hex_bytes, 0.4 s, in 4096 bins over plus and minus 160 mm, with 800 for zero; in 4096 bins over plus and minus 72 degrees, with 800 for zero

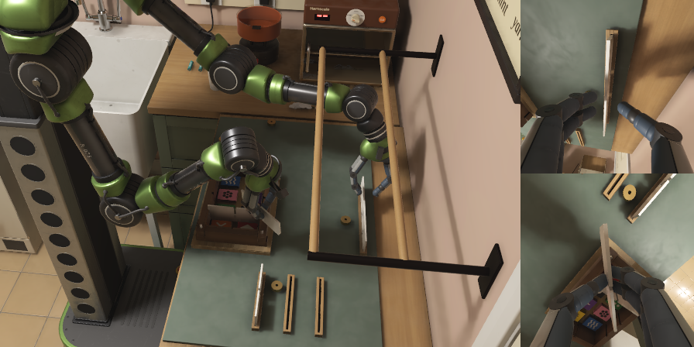R 9 961 876, -4 100 -2, -77 -4 -64, 0, tips 0 -6 144, 12 8 146, -12 9 146. L 287 1003 987, -14 93 -33, 98 10 -15, 28, tips 0 23 145, 12 -22 147, -12 -22 147. Base. Camera 1091, 0 69 72, 100 -1 0

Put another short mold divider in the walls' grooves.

3D45BE7DA7EF84E57BFFF8008008008008008008008008008037FE7FD800800800C6C800800800800800800800800800800800800
